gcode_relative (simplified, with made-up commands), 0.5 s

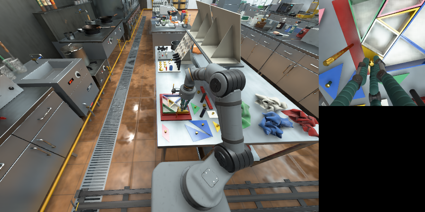R 539 -28 889, 0 1 -100, 87 49 0, 15. Base. Camera 18 166 1511, 66 -2 -75, -3 -100 0

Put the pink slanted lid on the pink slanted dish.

G91 G1 X-0.2 Y-0.1 Z-0.8 A0.0 B0.0 C0.0 S33.3
